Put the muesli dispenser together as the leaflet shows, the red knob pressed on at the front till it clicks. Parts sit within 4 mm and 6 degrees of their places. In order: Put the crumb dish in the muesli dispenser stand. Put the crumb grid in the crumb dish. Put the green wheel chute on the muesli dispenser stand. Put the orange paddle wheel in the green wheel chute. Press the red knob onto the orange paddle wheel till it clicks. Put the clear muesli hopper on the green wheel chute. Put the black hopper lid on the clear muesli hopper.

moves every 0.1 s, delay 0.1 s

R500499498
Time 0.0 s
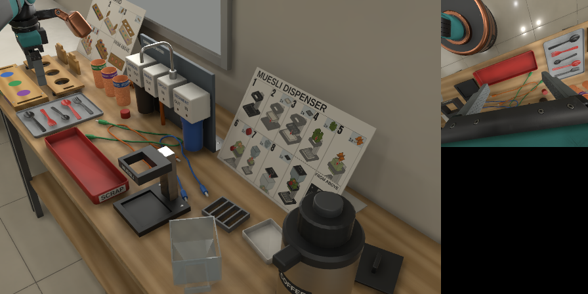C535 R375637530500600500449500586110

B499504500
B498515500
B496530500
B495544500
B493554500
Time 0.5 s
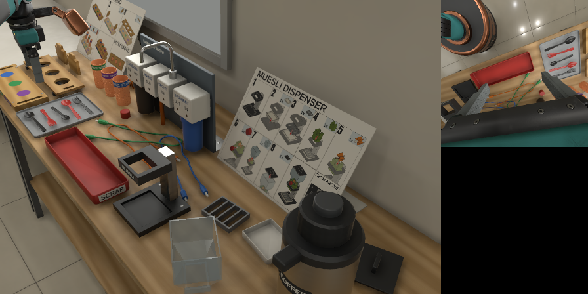C535 R368636538500600500449500586110

B492561500
B491563500
R499498499 B492561500
B493555500
B494545500
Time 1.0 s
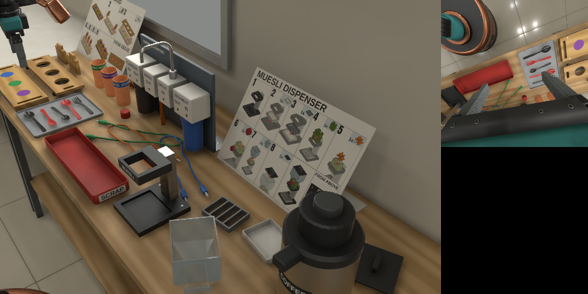C535 R349637563500600500449500586110

B496532500
B498517500
hold
hold
hold
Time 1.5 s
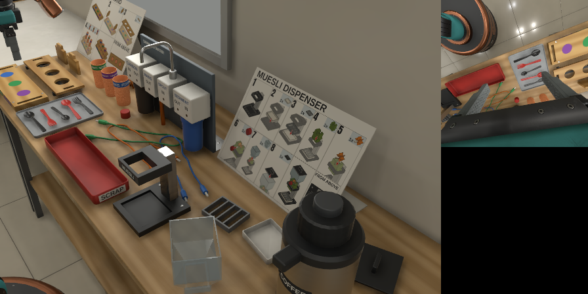C535 R344636569500600500449500586110

hold
hold
hold
R509499492500499500500
R519499485499497499500
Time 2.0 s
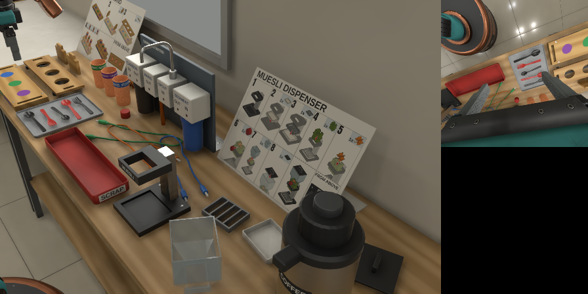C535 R344636569500600500449500586110

R535499475499495499500
R547499467498493499494
R555500462498492499500
R558500459498492499500
R559500458498491498500
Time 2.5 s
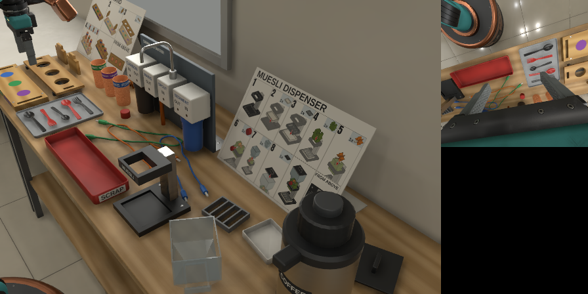C535 R362637557501600498441502581104

R560500458498491498500
R560500458497491498500
R560500458497491498500
R560500458497490498500
R560499457497488498500
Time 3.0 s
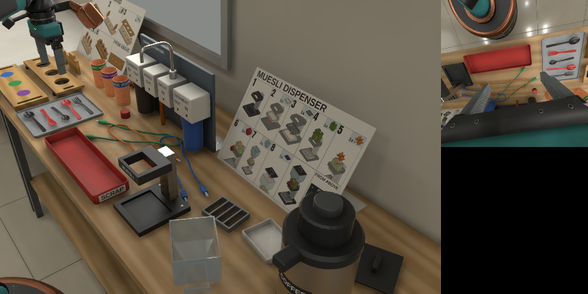C535 R386637541503600495431506573104

R559500456497486498500
R559500456496484498500
R558500455496482499500
R558500454496480499500
R557500454495477500500
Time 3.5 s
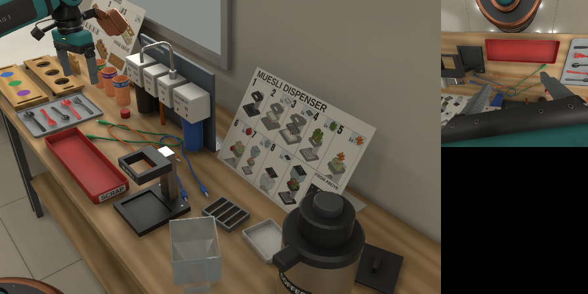C535 R409638524505599491417509555104

R557500453495475500500
R556500453494472500500
R556500452494471500500
R556501452494470501500
R556503452493470501500
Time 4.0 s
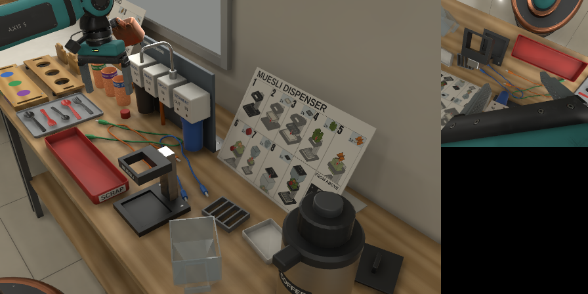C535 R432638505508599487403511520104

R557506454493471502500
R557510455493473502500
R558515458493476501500
R558519460493478501500
R557524462493481500500
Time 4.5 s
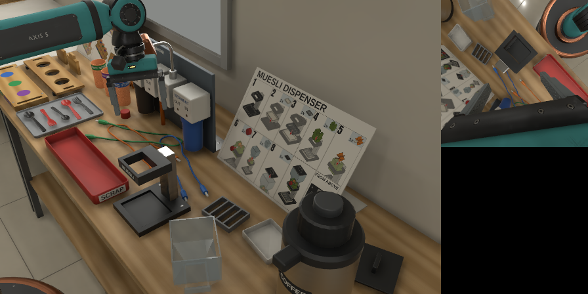C535 R455643488511598482402508483104

R557528465493484500500
R556532468494487500500
R556535470494490499500
R555538472494492499500
R555539474494493498500
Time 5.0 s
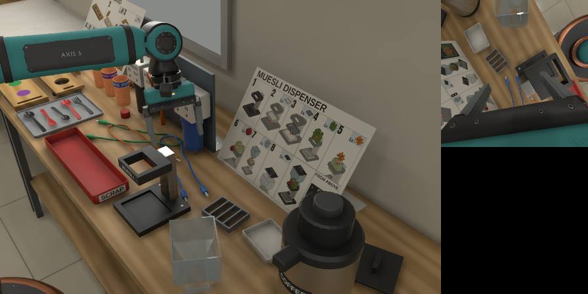C535 R477656475514596476406505465104

R554540475495493499500
R554541475495494499500
R554541475495494499500
R554541475494494498500
R554541476494494498500
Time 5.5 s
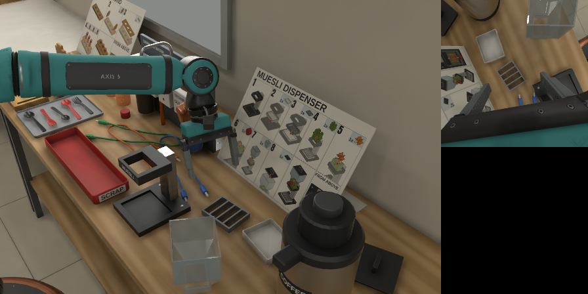C535 R499672465517594471410503457104

R553541476494494499500
R552540477495494499500
R549539478495495499500
R540536482496496499500
R529534487497497499500
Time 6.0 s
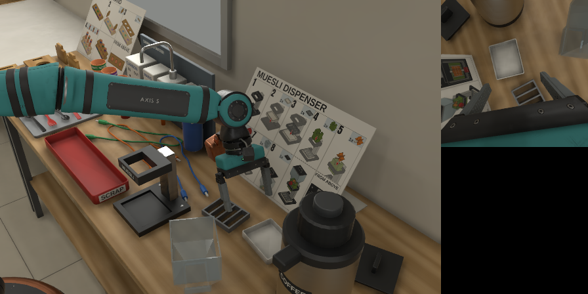C535 R519689456520592466413500450104

R517527493
R508520497
R502511499
hold
hold
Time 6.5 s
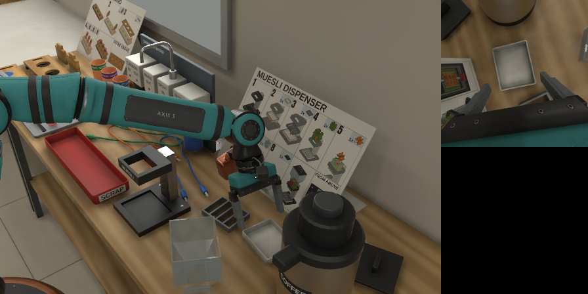C535 R524697453521591465414500449104

hold
hold
hold
hold
R498497501
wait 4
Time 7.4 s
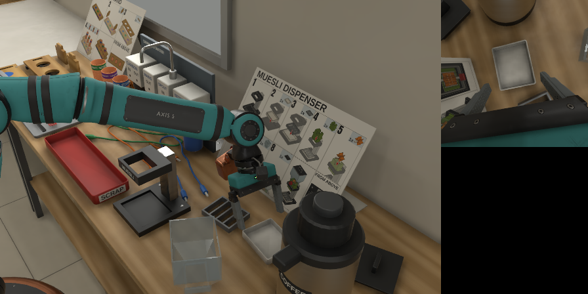C535 R524697454521591465414500449104

R498505500
R498512500
R498518499
R499520500
R499517500
R499513500500499500500
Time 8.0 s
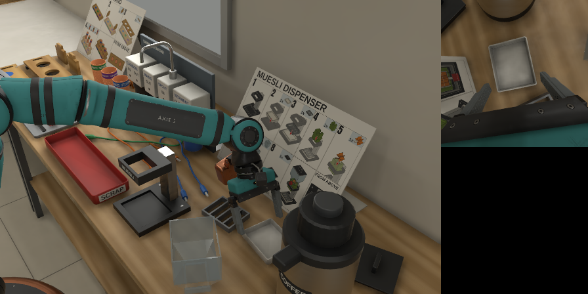C535 R523702453521591465414500449104

R499507500
R499503500
hold
R499499500500500500475
hold
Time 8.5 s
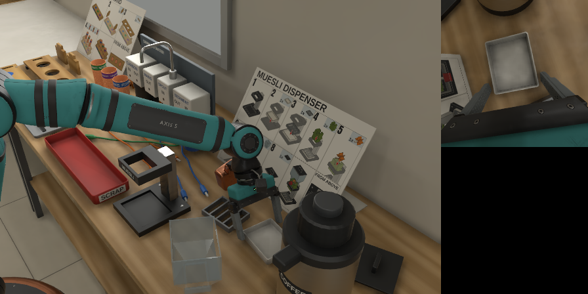C535 R523705453521591465415500448104

hold
hold
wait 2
R498487501
R497475502
R491458504
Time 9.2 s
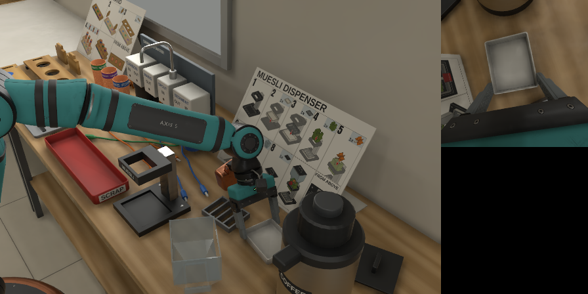C535 R523704453521591465414500448089

R484447507
R476440511500499499500
R470437514
R465438516500498500500
R463439517
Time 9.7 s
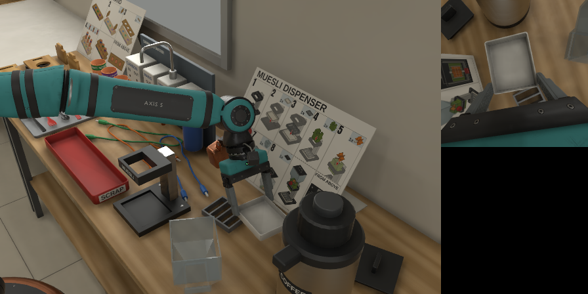C535 R516683457522591465415500447089

R459443520499498500500
R455448522499498500500
R450455526
R446461529500498500500
R443469531
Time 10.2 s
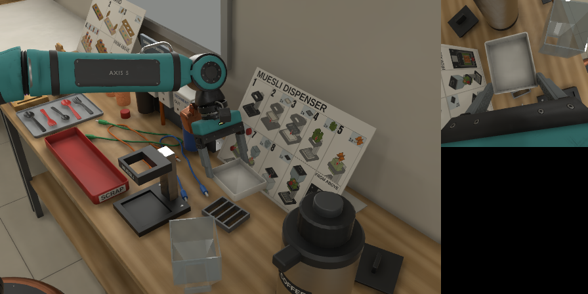C535 R499662466523591465417500445089

R440477533500498501500
R438485534500498501500
R437491536
R437496536501498500500
R437498536501498500500
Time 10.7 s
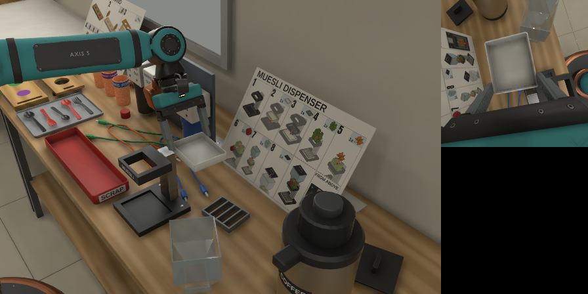C535 R475655479524591465418500443089

R437498536
R437498537501498501500
R437499537500498501500
R437499537
R437500536500498501500
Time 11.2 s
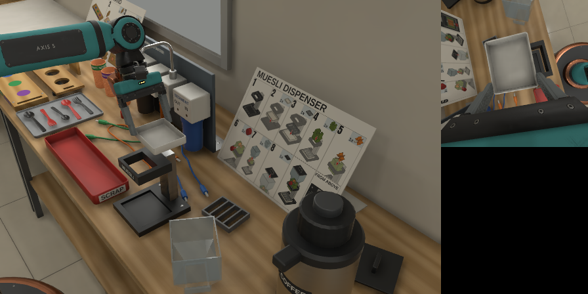C535 R450654494525591466420500440089

R438503535
R441514532501498501500
R447529527
R460546517
R475558506
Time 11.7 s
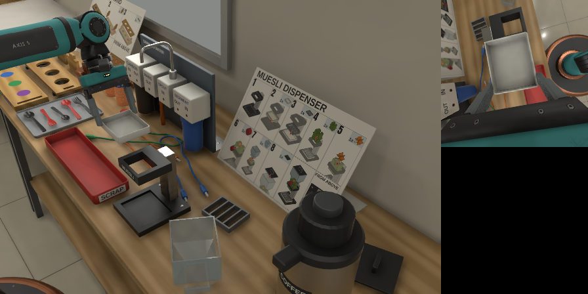C535 R427659507526591467421500438089

R491564494
R504563484500499500500
R514554475
R520544469
R526533464
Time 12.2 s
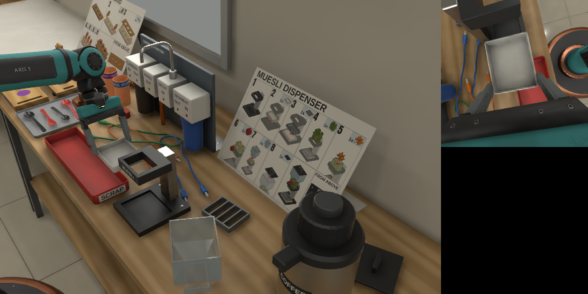C535 R426683503526591467422499438089

R529525461
R531521459
R530519460
R527519465
R522519471
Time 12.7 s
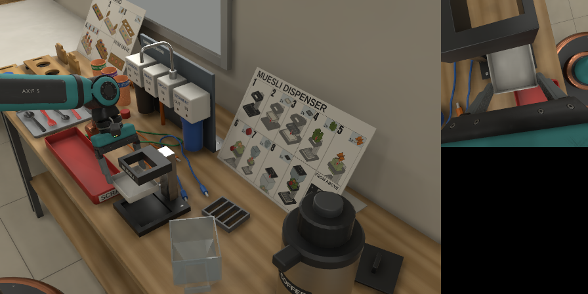C535 R438694488525591467422500438089

R515516479
R510512486
R505507493
hold
R500500499
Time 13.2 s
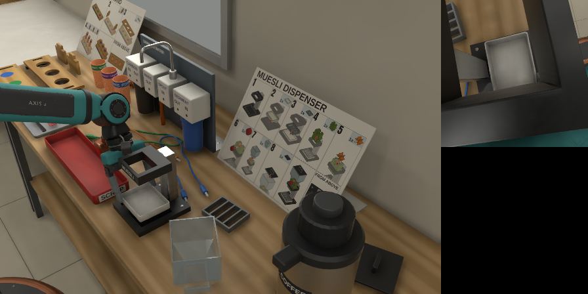C535 R443700481526591467422500438089

hold
hold
hold
hold
R500499499
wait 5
R499500499501500500500
R499501498502499501500
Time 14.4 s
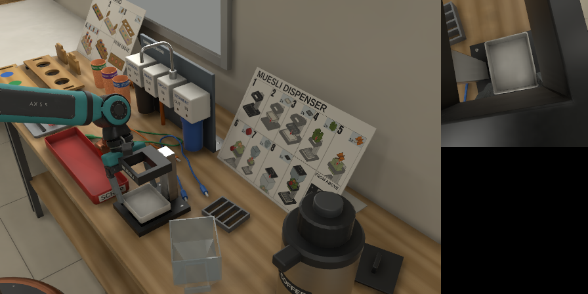C535 R443700481526591467422500438089

R499502498
R499503499
R499504500
R499505500
R499506499
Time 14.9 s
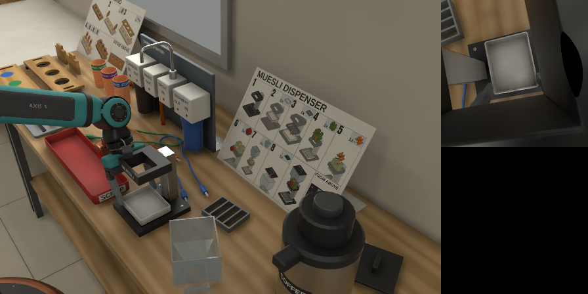C535 R443701481525592469422500437089

R499506499
hold
R499502500
hold
hold
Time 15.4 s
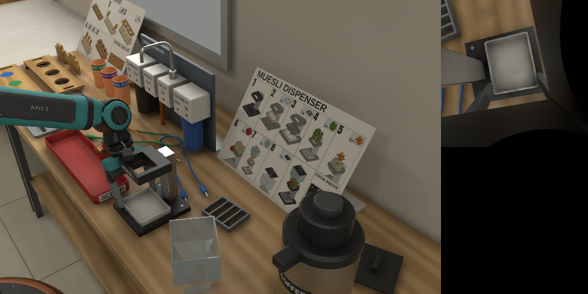C535 R443703481526591468422500437089

R499499499500500500500
hold
hold
hold
R500499500500500500510
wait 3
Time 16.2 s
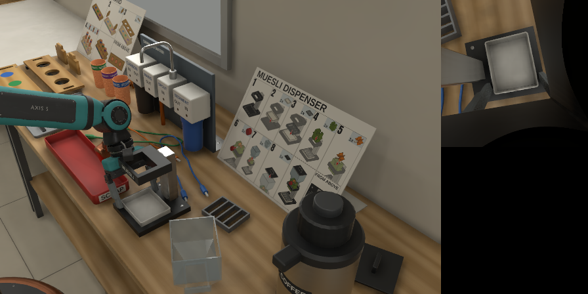C535 R443703481525591468422500437099

R499499499
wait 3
R496488504501500501500
R492476509
R486458516502502499500
R482446522504506497500
R479438526507513494500
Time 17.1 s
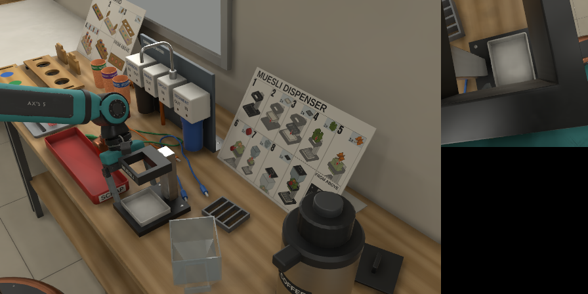C535 R441695484525592469422501438099

R480434529511520492500
R485437526515528490500
R492443522518535488500
R502454515519540488500
R510465508520543489460
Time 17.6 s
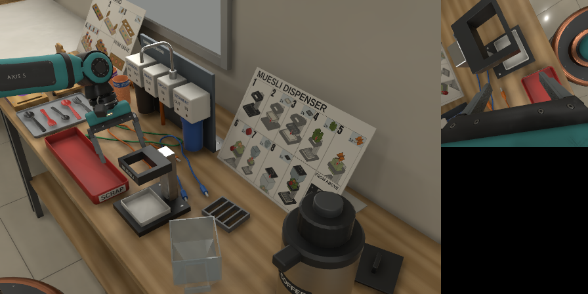C535 R435671494528593477407520469099

R517476502520544490460
R521483497520544490460
R523488495520544491460
R524490493519544492460
R525491493520544493480
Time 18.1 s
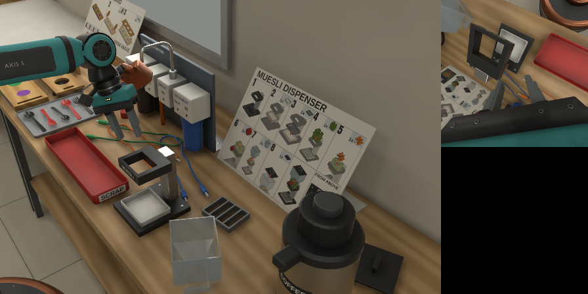C535 R442663495529595485412532535023

R525491493519545494500
R525492493520545495500
R526492493519545495500
R526491493520544496500
R525491492519545496500
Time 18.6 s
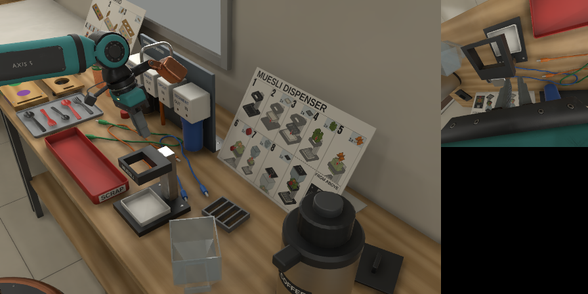C535 R452659492529595493454520586014

R525491493520545497500
R525491493519545498500
R526491493520544499500
R525491493520544500500
R525491492520545501500
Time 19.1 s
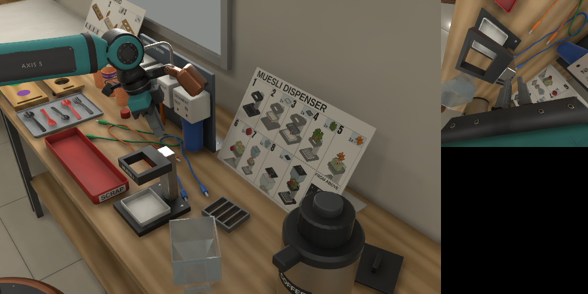C535 R463656490530595502515494599014

R525491493520545502500
R525491493520545503500
R526491493520544503500
R525491493520544504500
R525491493520544505500
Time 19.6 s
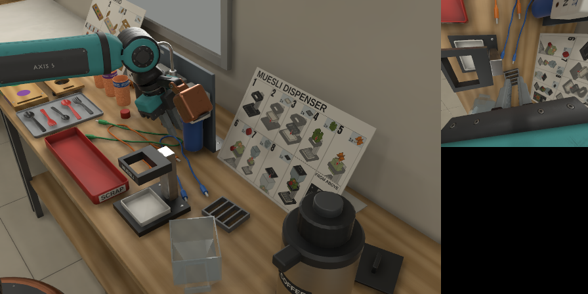C535 R473653487530595510569471566014

R525491493520544506500
R525491493520544506500
R525491493520544507500
R525490493520544508500
R525493493520544509500
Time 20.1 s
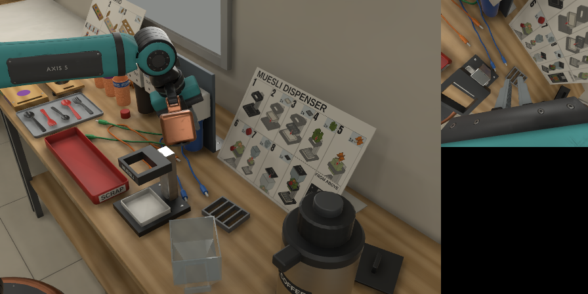C535 R484650484531593518595468504014

R525496492520544510500
R524506490521543510500
R522519487521542510500
R518538485518536509500
R512555482515529507500
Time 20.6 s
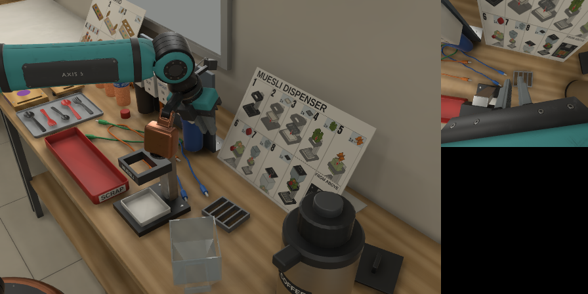C535 R494652480531591526581489442014

R505567482510519504500
R500572483506511502500
R496573484503505500500
R494571485
R494564488501501499500
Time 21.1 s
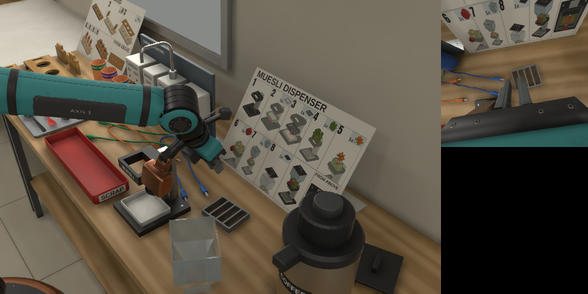C535 R496679474533589530566501425014

R495553491
R496539494
R497526497
R498514499
hold
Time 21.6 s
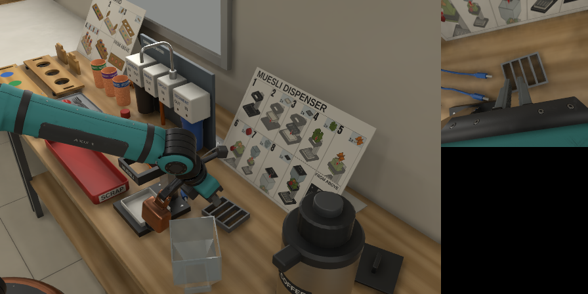C535 R495698471534589530565501424014

hold
hold
hold
R499504500
R499510500
R499516500
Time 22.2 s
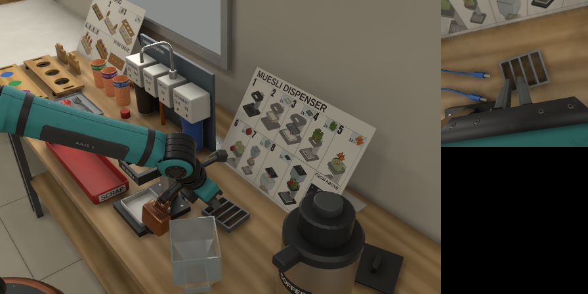C535 R494701471534589530565501424014

R499517501
R499515500
R499511500
R499506500
hold
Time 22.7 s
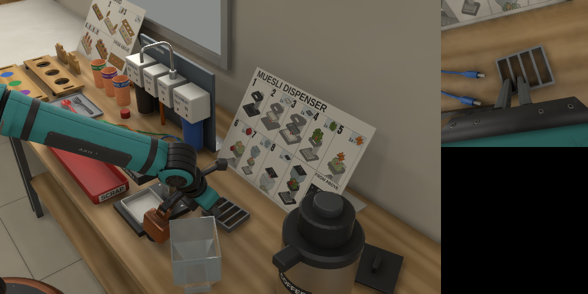C535 R495707471534589530565501424014

hold
R499499500499500500486
hold
hold
hold
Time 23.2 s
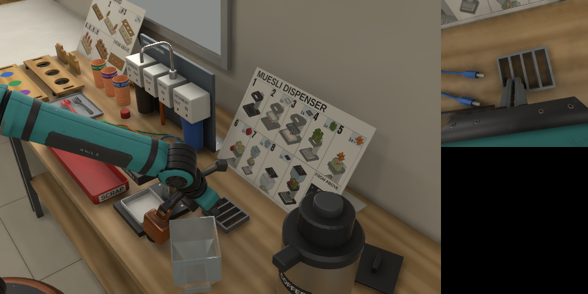C535 R495707471534589529565500424004

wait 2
R499488500
R497476499
R492459494
R486449488
R478443481501500500500
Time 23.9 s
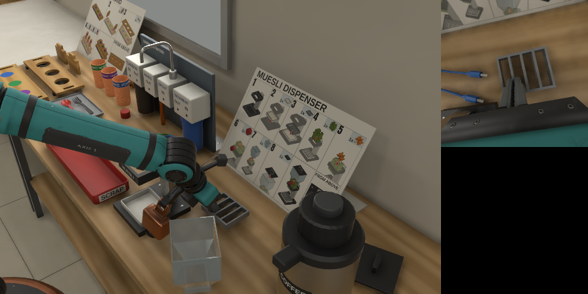C535 R493699470534589529565500424004

R473440477
R467442475501501500500
R464443474
R459447475
R454451476500501501500
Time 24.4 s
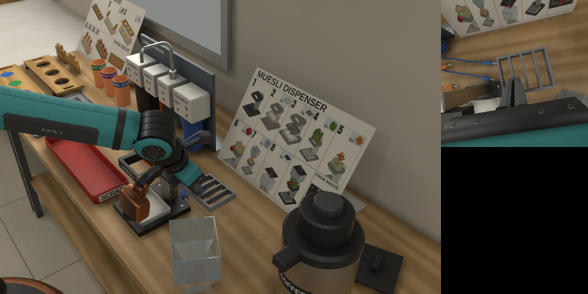C535 R482676461534589530564501424004

R447457479
R442463481
R436471484
R433479487
R431487491500501500500
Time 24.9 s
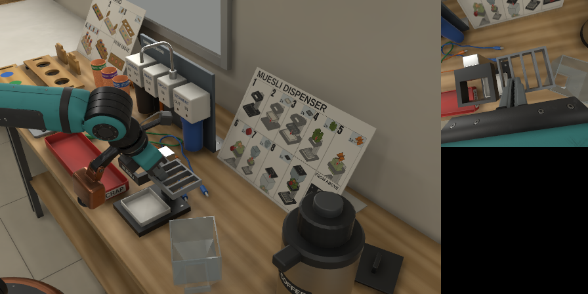C535 R460661453534589530564502423004

R430495494
R430505499499501499500
R433515503
R444530511
R458543517
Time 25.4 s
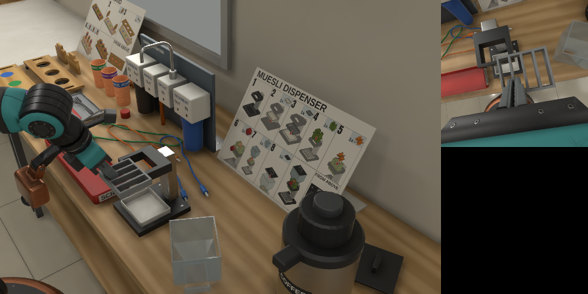C535 R433662452535589529563500422004

R477555523
R493560526
R507560529500501500500
R517556530
R526546532
